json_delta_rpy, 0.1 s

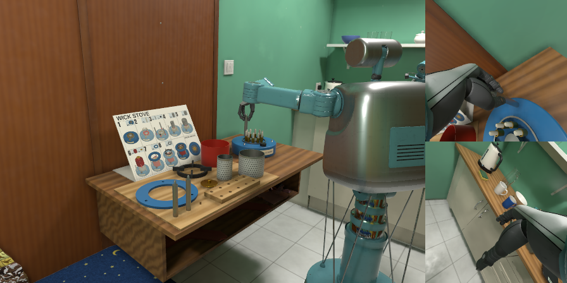R 423 -521 283, 0 0 -100, 88 -48 0, 96, tips 15 -12 123, 21 106 124, 4 106 125. L 606 380 172, 1 1 -100, -65 -76 -1, 9, tips 15 -33 125, 22 -55 125, 4 -58 125. Base. Camera -1010 933 538, 94 -21 -29, -21 -98 2

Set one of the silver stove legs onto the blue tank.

{"left": {"position": {"x": -0.4, "y": -0.9, "z": 0.0}, "rotation": {"roll": -0.2, "pitch": 0.0, "yaw": -11.5}, "grip": 0.00, "thumb": {"thumb_x": 0.7, "thumb_y": 1.0, "thumb_z": 0.2}}}
